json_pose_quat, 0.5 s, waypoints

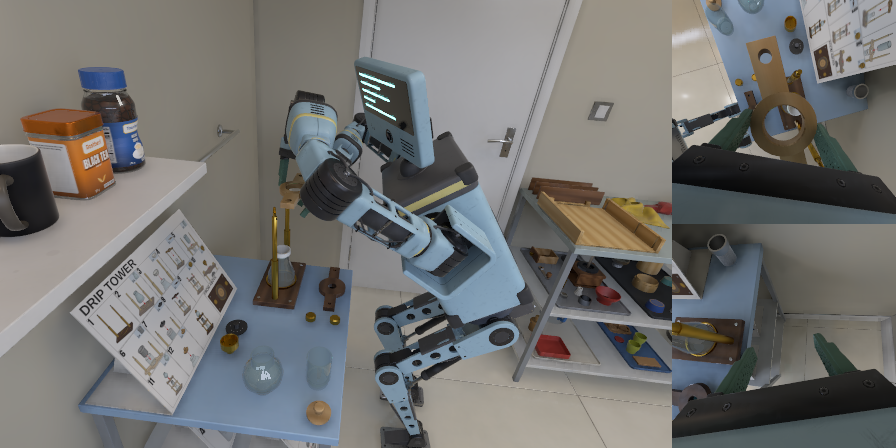R 491 -156 154, 55 16 -82, 28 -96 -1, 79. L 468 117 356, 10 20 -98, 88 -47 -1, 85. Base. Camera 302 1025 754, 5 -88 -48, -99 -9 7
{"right": {"position": [0.491, -0.156, 0.154], "rotation": [0.045, -0.945, -0.132, -0.296], "gripper": 0.079}, "left": {"position": [0.468, 0.117, 0.356], "rotation": [0.061, -0.853, -0.510, -0.094], "gripper": 0.085}, "base": [0.000, 0.000, 0.000]}

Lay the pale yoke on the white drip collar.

{"left": {"position": [0.510, 0.095, 0.346], "rotation": [0.058, -0.849, -0.517, -0.096], "gripper": 0.069}}
